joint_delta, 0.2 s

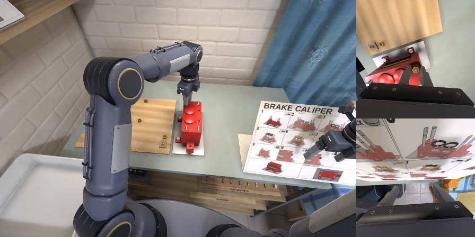R joints -32 18 -69 97 1 65 -42, 383 -420 967, 0 1 -100, 12 -99 -1, 92. L joints -23 45 -7 65 -14 76 96, 563 77 966, 0 -1 -100, 96 -28 1, 25. Torso joints 453. Base. Head 12 50. Camera 48 14 1462, 62 13 -77, 20 -98 0

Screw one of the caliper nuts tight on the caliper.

L470505445498538496719475 B500500500
